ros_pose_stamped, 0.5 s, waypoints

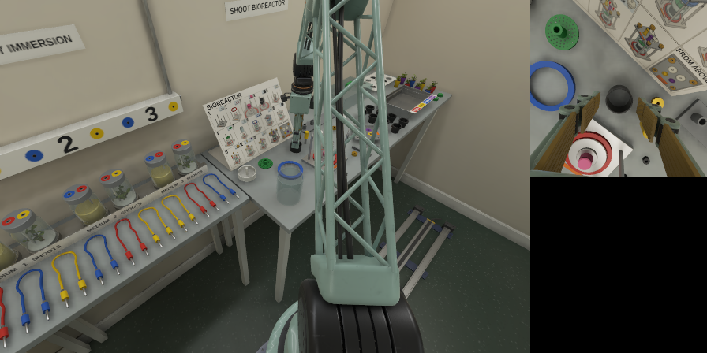R 651 -596 67, 0 0 -100, 57 -82 0, 74. Base. Camera 41 155 738, 54 -48 -69, -67 -74 0
pose: {position: {x: 0.6513, y: -0.5965, z: 0.0667}, orientation: {x: -0.954, y: -0.301, z: 0.001, w: 0.002}}
gripper: {position: 0.0741}
base: {forward: 0.0000, left: 0.0000, turn_left: 0.000}

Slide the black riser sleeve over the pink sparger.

pose: {position: {x: 0.6521, y: -0.5969, z: 0.0380}, orientation: {x: -0.954, y: -0.301, z: 0.001, w: 0.001}}
